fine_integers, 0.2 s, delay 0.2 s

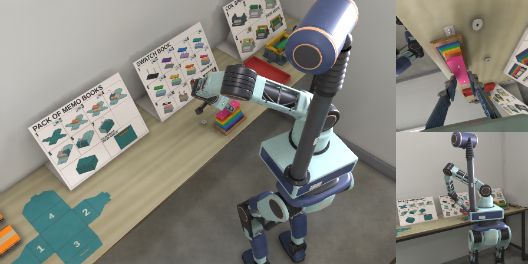R 410 122 98, 22 -58 -78, 94 35 0, 33. Base. Camera -588 758 1292, 59 -29 -76, -45 -89 -1
41035,12183,9777,14506,20896,-5018,3281,0,0,0

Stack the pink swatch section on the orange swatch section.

41011,12169,8391,14497,20898,-5009,4301,0,0,0
